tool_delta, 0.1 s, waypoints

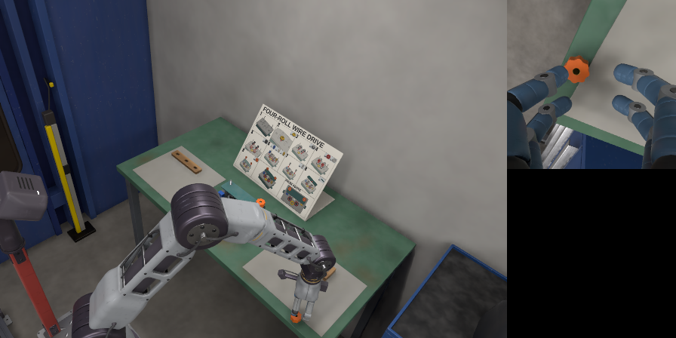R 242 1098 664, 0 100 1, 24 -1 97, 44, tips 18 -30 146, 18 30 147, -18 31 146, -18 -30 146. Base. Camera 1156, 6 65 76, 100 -9 0

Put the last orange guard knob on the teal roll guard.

R488483510500499488499t500500500i500500500m500500500r500500500 B500501500
